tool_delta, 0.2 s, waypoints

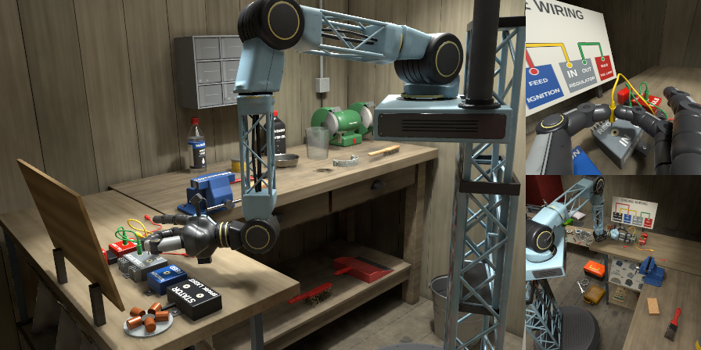R -294 423 1041, -98 9 15, 16 12 98, 3, tips 0 -16 158, 30 92 177, 0 11 161, -30 92 177. Base. Camera 510, -1 25 97, 100 4 0

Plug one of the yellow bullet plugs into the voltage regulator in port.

R500500500500500500497t500508495i500501500m500485491r500501500 B500500500
